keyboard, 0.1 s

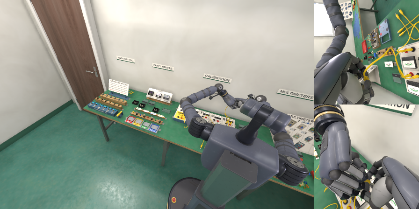R 683 751 883, -56 82 -11, -18 0 98, 0, tips 17 36 106, 19 56 107, 7 45 63, -10 43 56, -22 42 51. L 681 741 877, 66 73 20, -25 -4 97, 3, tips 18 -31 106, 19 -54 108, 6 -44 73, -10 -40 66, -22 -39 59. Base. Camera 1040, 2 64 77, 100 -3 0

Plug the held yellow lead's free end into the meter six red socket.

L> x3 thumb 1 -5 -3 index 1 4 -4
